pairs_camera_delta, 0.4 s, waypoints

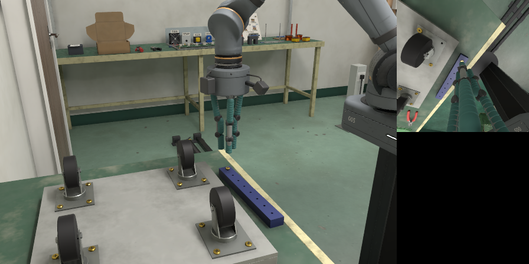R 74 33 875, 2 94 35, -7 -34 94, 20. Base. Camera 1215, -2 -93 -36

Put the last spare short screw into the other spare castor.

position x=+1 y=+52 z=+19 rotation rx=+0.6 ry=-1.6 rz=-0.8 | base forward=+0 left=+0 turn_left=+0.0
